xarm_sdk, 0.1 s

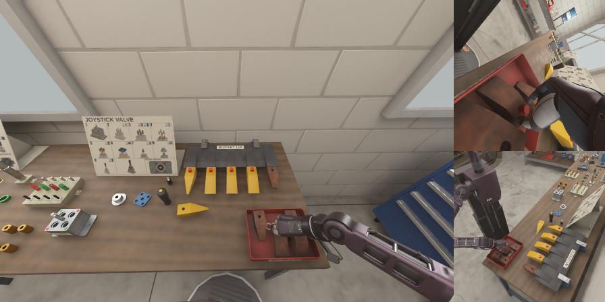R 353 -127 59, 33 9 -94, -26 97 0, 16, tips 13 19 105, 13 59 106, 5 36 61, -9 34 54, -18 33 49. Base. Camera 129 17 650, 68 17 -71, 25 -97 0
arm.set_servo_cartesian([353.1, -126.7, 58.6, 180.0, 20.0, -165.2])
arm.set_gripper_position(165)
arm.move_thumb(12.5, 19.3, 104.5)
arm.move_index(12.5, 59.5, 105.6)
arm.move_middle(5.0, 35.6, 60.9)
arm.move_ring(-8.6, 33.8, 54.3)
arm.move_little(-18.1, 32.7, 48.8)
base.move(0.0, 0.0, 0.0)

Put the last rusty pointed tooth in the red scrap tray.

arm.set_servo_cartesian([353.2, -126.8, 69.9, 179.9, 19.9, -165.2])
arm.move_thumb(12.7, 19.5, 104.6)
arm.move_index(12.8, 58.4, 105.6)
arm.move_middle(5.0, 36.6, 61.9)
arm.move_ring(-8.6, 33.9, 55.1)
arm.move_little(-18.0, 32.7, 49.6)
